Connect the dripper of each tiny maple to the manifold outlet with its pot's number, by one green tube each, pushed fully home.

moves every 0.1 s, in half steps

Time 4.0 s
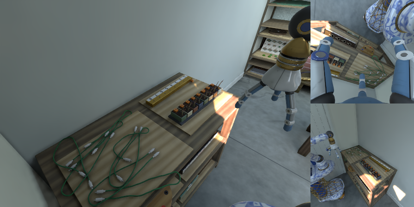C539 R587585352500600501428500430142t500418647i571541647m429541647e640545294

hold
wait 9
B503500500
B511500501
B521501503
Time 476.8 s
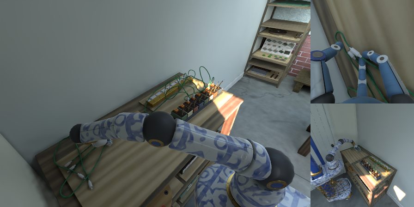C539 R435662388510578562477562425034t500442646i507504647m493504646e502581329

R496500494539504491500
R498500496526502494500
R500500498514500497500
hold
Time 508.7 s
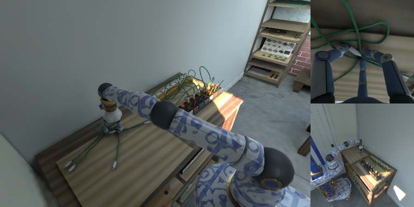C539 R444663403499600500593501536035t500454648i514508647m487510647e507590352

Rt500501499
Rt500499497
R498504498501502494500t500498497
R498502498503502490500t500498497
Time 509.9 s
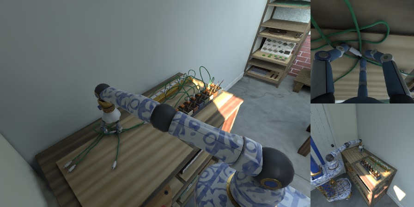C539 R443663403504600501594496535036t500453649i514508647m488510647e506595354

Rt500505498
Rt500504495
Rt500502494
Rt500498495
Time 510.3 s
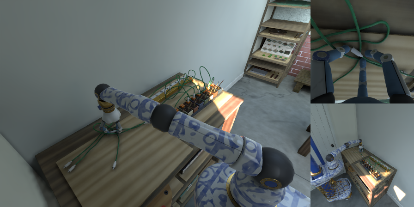C539 R443663403504600501594496534033t500457644i514508647m488509647e506595354

Rt500496500
Rt500496503
Rt500498504
hold
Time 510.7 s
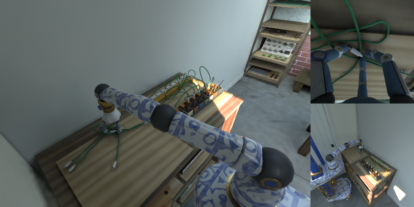C539 R443663403504600501594496534036t500453645i514508647m488509647e506595354

hold
hold
hold
hold
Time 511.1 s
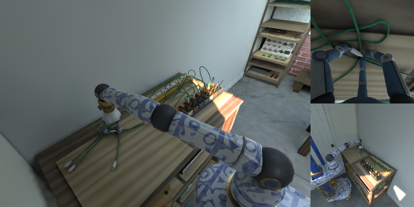C539 R443663403504600501594496534036t500453646i514508647m488509647e506595354

hold
hold
hold
R500496500
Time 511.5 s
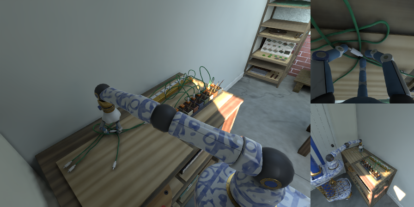C539 R443663403504600501594496534036t500453646i514508647m488509647e506595354

R500490500
R500488500
R500488502
R508492505500504500500
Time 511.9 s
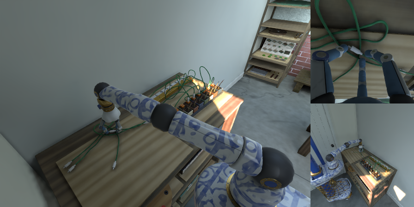C539 R443661403504600501594496534036t500453646i514508647m487508647e506595354

R519500506500508502500
R514504505500508502500
R506508501
R500510500t500501501
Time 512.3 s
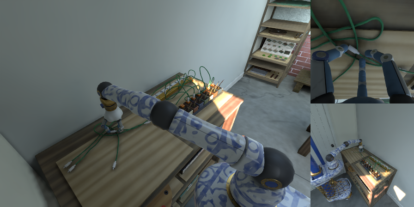C539 R446662404503600501595497530036t500452646i514508647m487507647e506590352

R498506498t500502501
R498504498t500503501
R496506500t500503500
Rt500503499
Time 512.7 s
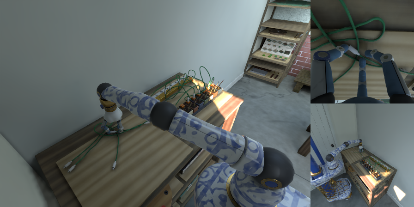C539 R445663404503600501595497530035t500454647i514508647m487508647e506591353

R498506500t500502498
Rt500501498
Rt500499499
hold
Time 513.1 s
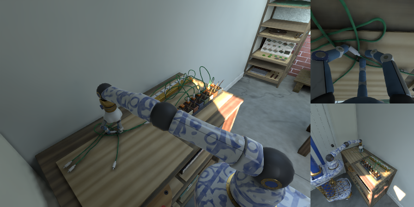C539 R445663404503600501595497530035t500454645i514508647m487509647e506592353

Rt500498502
Rt500499503
Rt500499503
Rt500500502
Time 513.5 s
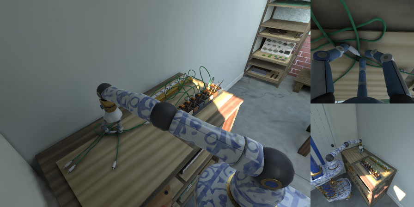C539 R445663404503600501595497530036t500452648i514508647m487508647e506592353

Rt500501501
Rt500503499
Rt500502498
Rt500501498
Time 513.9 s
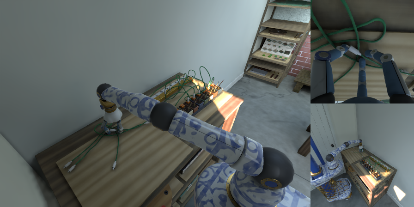C539 R445663404503600501595496530035t500454648i514508647m487507647e506592353

Rt500499499
hold
hold
hold
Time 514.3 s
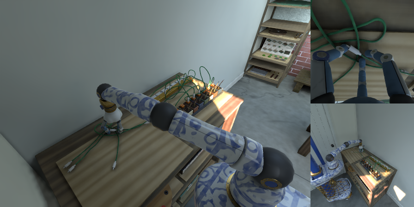C539 R445663404503600501595496530035t500453647i514508647m487507647e506592353

hold
hold
hold
hold
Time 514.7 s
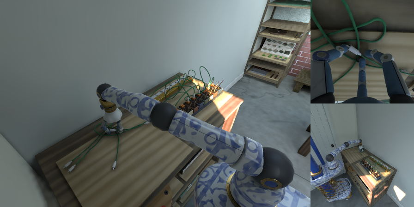C539 R445663404503600501595496530035t500453647i514508647m487507647e506592353

R500502500495500512500e499476484
R500504500494500521500
R500500502495500516500
hold
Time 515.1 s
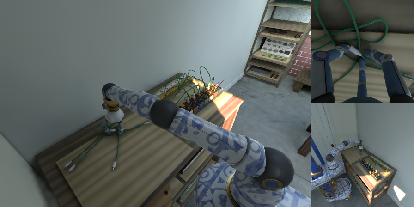C539 R444664404494600498595507530035t500453647i514508647m487508647e507586350

R500500500
hold
hold
hold
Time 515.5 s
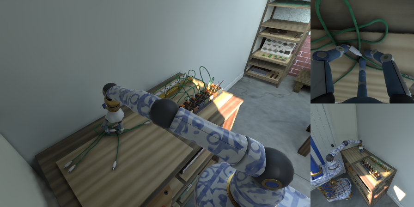C539 R444664404493600497595507530035t500453647i514508647m487508647e507586350

Rm499500500
hold
Ri497498500m503498500
hold
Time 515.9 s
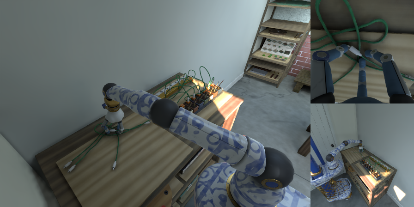C539 R444664404493600498595507530035t500453647i513508647m487507647e507586350

hold
Ri497498500m503498500
Ri497498500m503498500
hold
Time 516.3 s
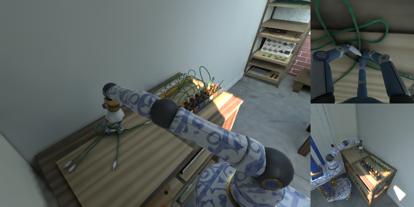C539 R444664404493600498595507530030t500453647i510506647m490505647e507586350

Ri497498499m503499500
Ri497499499m504499499
hold
Ri497499499m505498498
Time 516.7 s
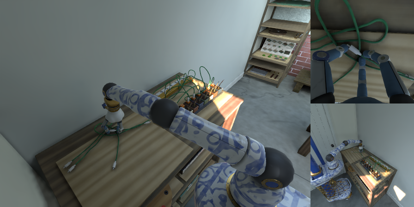C539 R444664404493600498595507530029t500453647i510505647m491505648e507586350

Rm506498497
Rm507498497
Ri496499499
Ri503502500m498503500
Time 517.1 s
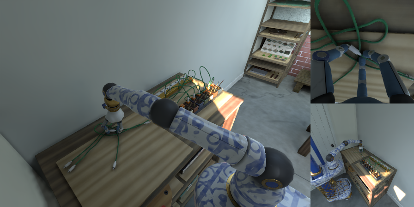C539 R444664404493600498595507530028t500453647i510505647m492504647e507586350

hold
hold
Ri503502500m497502500
Ri503502500m496501500
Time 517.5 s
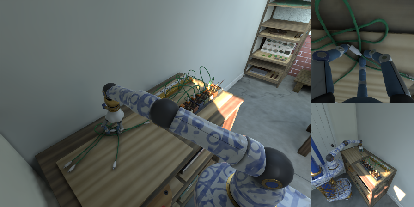C539 R444664404493600498595507530032t500453647i512506647m490507647e507586350

hold
Ri501500501m499500501
Ri500500501
Ri498499501m501499501
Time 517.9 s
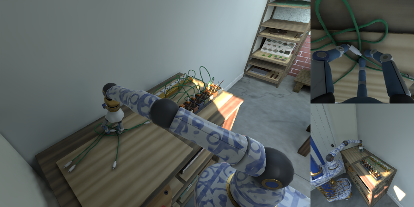C539 R444664404493600498595507530034t500453647i514507647m488507647e507586350

Ri498498500m502499500
Ri497498500m502499500
hold
Rm500501500
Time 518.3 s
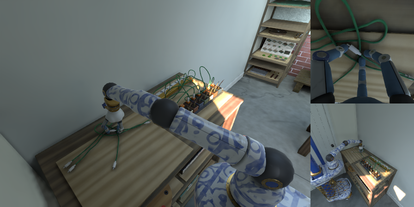C539 R445664404493600498595507530032t500453647i512506648m490506648e507586350

Ri499500499m499501500
Ri502501499
R500498498i502501498
R500492498i502501499m498500500
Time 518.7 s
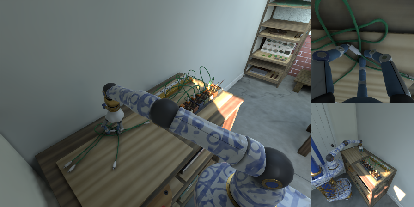C539 R444664404493600498595507530033t500453647i513506647m489507647e507586350

R500484498500506500500i501501500
R498478498502518498500m498501500
R498478498502524496500
R498482498500522496500m499501499
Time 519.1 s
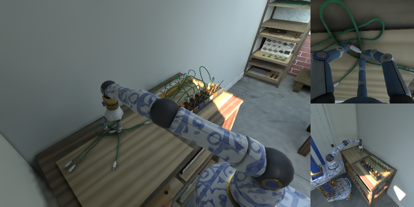C539 R444660403495600499598505520035t500453647i514507647m487507647e507585349

R498486498500516496500
R498492500500510498500
R498496500
hold
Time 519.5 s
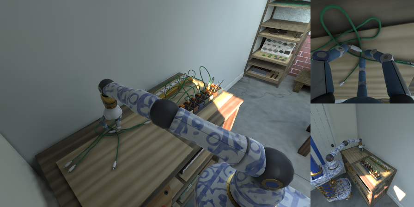C539 R444658403496600499599504512035t500453647i514507647m487507646e506586350

hold
hold
R504506502500494498500
R506512503502488498500
R506514505502486498500
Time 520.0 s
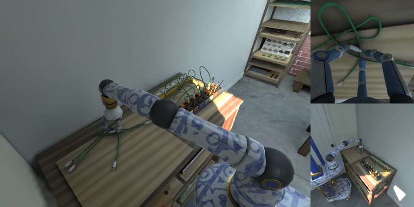C539 R444659403497600499599503516035t500453647i514507647m487508646e506586350

R506512503500488498500
R504512502500494498500
R502510500
R500508500
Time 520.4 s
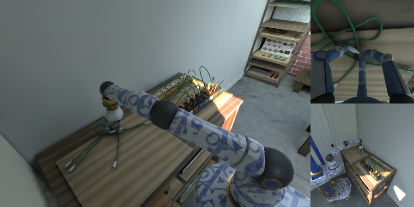C539 R445662404498600499598502521035t500453647i514507647m487508646e506588350

R498508500
R498506500
R498504498
R498504500
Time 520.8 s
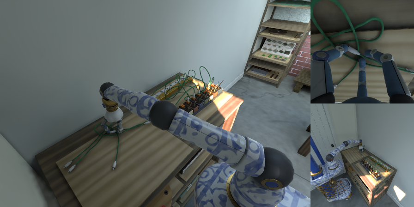C539 R445663404498600499598502521035t500453647i514507647m487508646e506589350

R496504500
R496504500t500501500
R498504498
hold
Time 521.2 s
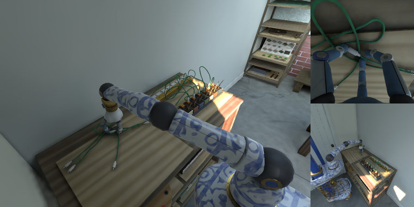C539 R444664404498600499598502521035t500453646i514507647m487508646e506590351

Rt500501501
Rt500500501
hold
hold
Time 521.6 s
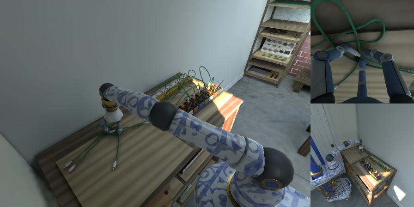C539 R444664404498600499598502521035t500453647i514507647m487508646e506590351

Rt500500499
Ri493497500m506496500
hold
Rt500499499
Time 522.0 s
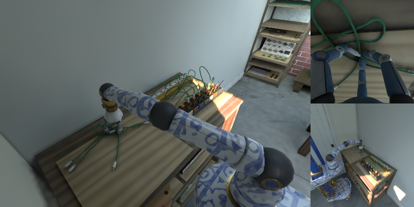C539 R444664404498600499598502521031t500453646i511506647m489506647e506590351

hold
Rt500500501
Rt500501502
Rt500502502
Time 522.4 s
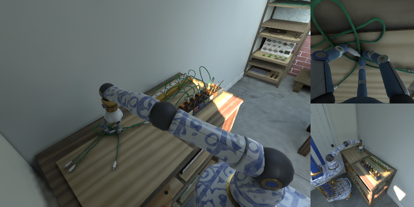C539 R444664404498600499598502521028t500453647i508505647m492504647e506590351

Rt500503501
Rt500503500
hold
Rt500502499
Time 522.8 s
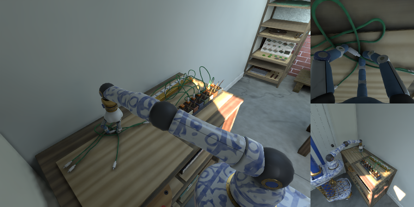C539 R444664404498600499598502521027t500454647i508505647m492505647e506590351

Rt500502498
Rt500501498
R502500502499498510500t500500498
R504494502494498529500t500500499
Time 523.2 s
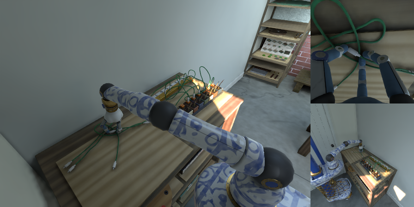C539 R444664404495600499597505522027t500453645i508505647m492505647e506588350

R508492501488500547500t500500501
R512496501485500561500t500501502
R512500503485500565500t500500502
R512502501485500565500
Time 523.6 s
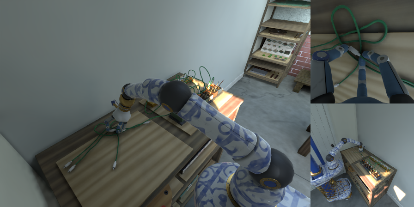C539 R445663404456589490587545520027t500454647i508504647m492504647e516569353

R510502501487500557500
R508500503490500545500
R504500504492500529500
R500500502495500516500
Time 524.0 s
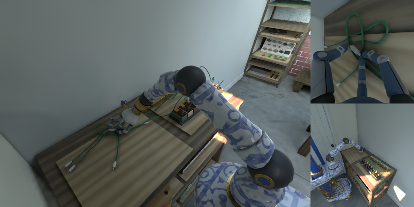C539 R445663404430570484568572515027t500453647i508504647m492504647e527566365

R500500500499500508500
hold
hold
hold
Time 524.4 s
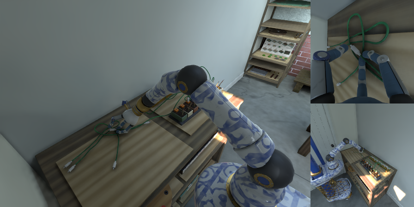C539 R445663404428567484566574515027t500453647i508504647m492504647e528566366

Rt500507501
Rt500505502
Rt500505502
Rt500506501
